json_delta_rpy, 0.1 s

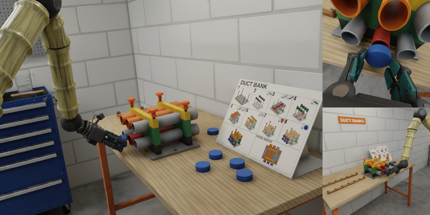R 748 -173 52, 63 -46 -62, -59 -81 0, 53. Base. Camera -252 -975 526, 84 48 -25, 47 -88 -10

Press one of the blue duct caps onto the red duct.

{"arm": {"position": {"x": 2.3, "y": -1.2, "z": -0.1}, "grip": 0.38}}
